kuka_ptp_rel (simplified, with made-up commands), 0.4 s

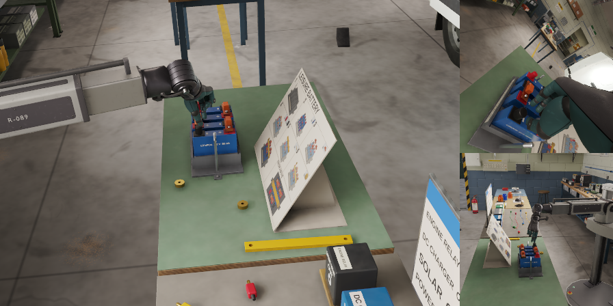R joints 11 92 125 37 -70 -80, 725 -19 167, 19 -3 -98, 51 86 7, 19, tips 15 30 122, 23 66 123, 6 63 123, -9 31 77, -18 32 69. Torso joints 701. Base. Camera 160 -1337 949, 38 76 -54, 88 -47 -5

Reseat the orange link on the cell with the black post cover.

PTP_REL {A1 -0.91, A2 0.96, A3 -0.8, A4 -8.17, A5 10.86, A6 26.37}
GRIP(6.6)
SET_thumb({thumb_x -0.2, thumb_y 3.0, thumb_z -0.9})
SET_index({index_x 0.0, index_y -4.9, index_z -1.2})
SET_middle({middle_x 0.4, middle_y -2.9, middle_z -0.3})
SET_ring({ring_x 0.1, ring_y 1.1, ring_z 0.3})
SET_little({little_x -0.2, little_y -0.4, little_z 0.6})
